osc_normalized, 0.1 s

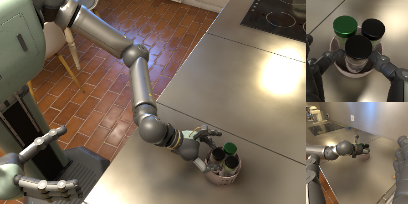R 479 -152 318, 61 79 -7, 79 -61 2, 126, tips 0 -75 145, 23 74 147, 0 74 147, -23 74 147. L 741 144 78, 76 34 -56, 43 -90 2, 42, tips 0 31 144, 23 -78 145, 0 -29 146, -23 -79 145. Camera 770 -284 808, -32 56 -77, 87 49 -1

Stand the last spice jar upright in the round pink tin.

[0.000, 0.000, 0.000, 0.000, 0.000, 0.000, -1.00, 0.000, 0.000, 0.000, 0.000, 0.000, 0.000, 0.000, 0.000, 0.000, 0.000, 0.000, 0.000, 0.000, 0.000, 0.000, 0.000, 0.000, 0.000, 0.24, 0.000, 0.008, 0.000, 0.000, 0.000, 0.000, 0.000, -0.006, -0.001, 0.000, 0.000, 0.000]
